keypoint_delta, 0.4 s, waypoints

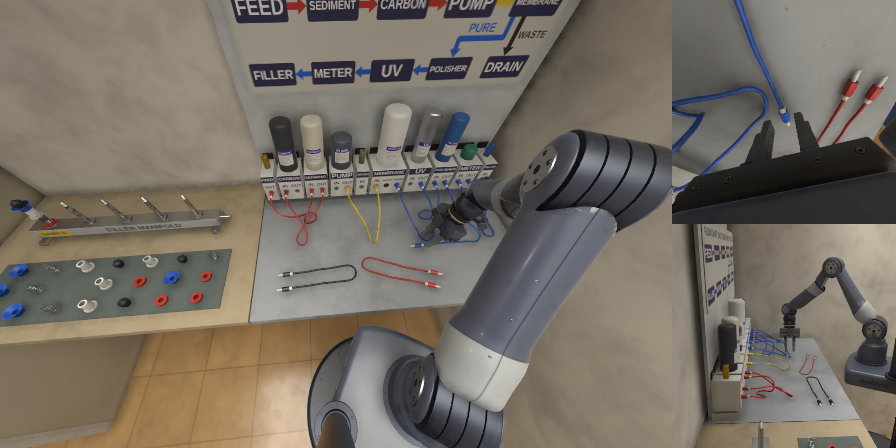R 302 632 393, -37 93 -4, 10 0 -99, 31. Base. Head 23 54. Camera 678, 0 81 58, 100 0 0

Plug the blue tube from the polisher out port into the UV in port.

R485531497504502491503502505 B500500500 E499499
